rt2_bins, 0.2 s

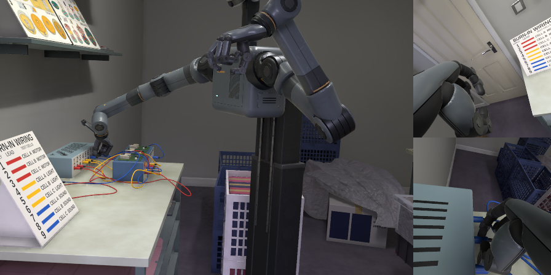R 431 -738 853, 30 -21 -93, -80 -59 -12, 0, tips 13 37 107, 25 54 110, 6 45 64, -14 43 57. L 391 440 1298, 20 -2 -98, -97 11 -20, 10, tips 18 -28 107, 26 -65 109, 6 -44 75, -13 -40 67. Base. Camera 924 1380 1307, -45 -88 -16, -89 45 4

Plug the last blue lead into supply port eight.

0 127 128 128 130 128 129 255 126 116 135 130 143 137 128 126 134 128 127 132 128 128 128 128 128 128 228 128 128 128 128 128 128 128 128 128 128 128 128 128 128 128
